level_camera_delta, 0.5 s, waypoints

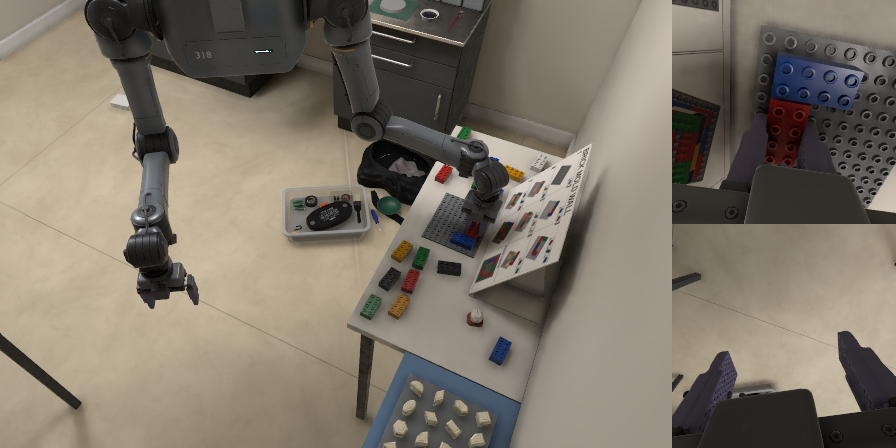R -404 1074 615, 0 100 0, -100 0 -9, 94. L 387 1162 895, 0 100 0, -87 0 50, 30. Base. Camera 1193, -1 79 62, 100 1 0

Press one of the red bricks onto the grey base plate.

R500500500 L497513502500500500470 B500500500
